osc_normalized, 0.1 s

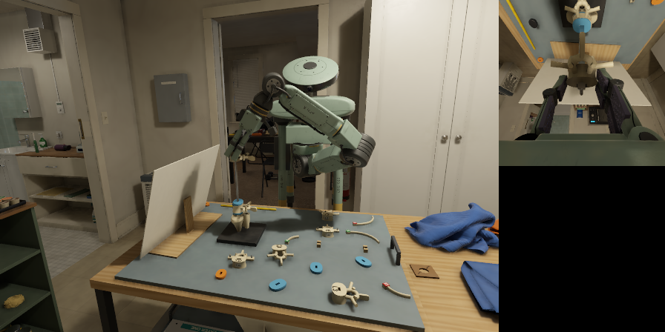R 635 -201 1174, 0 -53 -85, 100 0 0, 49. Base. Camera 1513 111 1355, -93 -28 -24, -28 96 -4

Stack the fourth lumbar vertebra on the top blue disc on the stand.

[0.003, 0.005, -0.109, 0.000, 0.000, 0.000, 0.32, 0.000, 0.000, 0.000]
